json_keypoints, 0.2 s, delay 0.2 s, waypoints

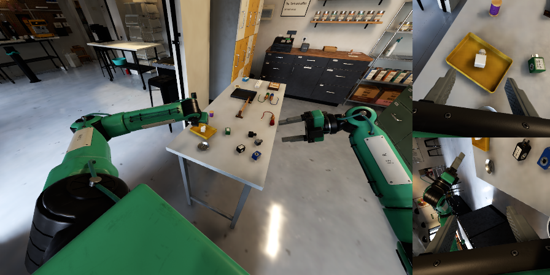R 648 51 1085, -28 85 -44, 13 -42 -90, 75. L 617 454 984, 60 27 -75, 41 -91 0, 75. Camera 123 51 1430, 61 44 -66, 59 -81 0
{"right": {"points": [681.9, -51.4, 1137.3, 641.4, 70.8, 1127.3, 654.2, 30.9, 1041.8]}, "left": {"points": [544.6, 421.2, 1073.5, 636.5, 410.1, 983.4, 597.7, 497.3, 983.6]}}

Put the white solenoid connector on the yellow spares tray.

{"right": {"points": [681.5, -51.2, 1137.7, 641.0, 70.9, 1127.6, 654.2, 31.1, 1042.1]}, "left": {"points": [539.8, 420.2, 1082.8, 631.7, 408.5, 992.8, 592.8, 495.7, 992.4]}}
